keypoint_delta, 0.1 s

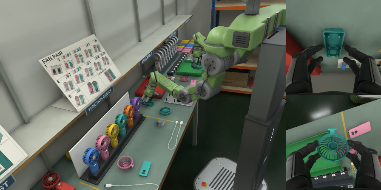R 403 794 1747, -1 100 0, -65 0 -76, 70, tips 19 -44 146, 18 42 146, -18 40 146, -18 -42 146. L -67 889 1379, -35 91 22, -54 -1 -84, 57, tips 18 36 147, 18 -37 147, -18 -37 147, -18 37 147. Base. Camera 913, -5 51 86, 99 10 0

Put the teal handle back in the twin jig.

R500500500491500489509500511t499529494i501453485m501456484r501548484 L500500500512500517488500482t500487500i500512500m500512500r500488500 B500500500
